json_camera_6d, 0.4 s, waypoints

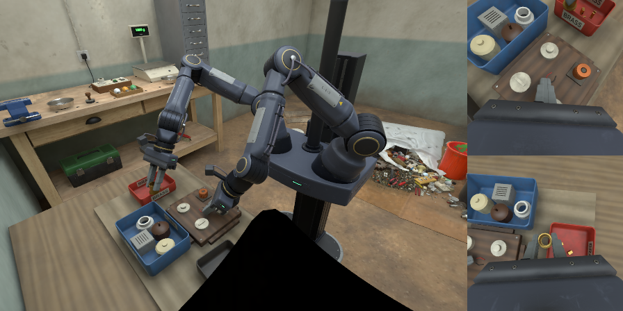R -272 101 791, -28 96 5, -84 -27 47, 25. L -84 173 742, -60 61 52, 17 -53 83, 0. Base. Camera 591, -2 -84 -54
{"right": {"position": [-0.272, 0.101, 0.791], "rotation": [-0.463, -0.087, -0.882, -0.840, -0.274, 0.468], "gripper": 0.025}, "left": {"position": [-0.084, 0.173, 0.742], "rotation": [-0.782, -0.585, -0.215, 0.172, -0.534, 0.828], "gripper": 0.000}, "base": [0.000, 0.000, 0.000]}

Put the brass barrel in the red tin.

{"right": {"position": [-0.334, 0.088, 0.824], "rotation": [-0.691, -0.198, -0.695, -0.578, -0.427, 0.696], "gripper": 0.000}, "left": {"position": [-0.084, 0.180, 0.746], "rotation": [-0.790, -0.577, -0.209, 0.171, -0.534, 0.828], "gripper": 0.000}, "base": [0.000, 0.000, 0.000]}
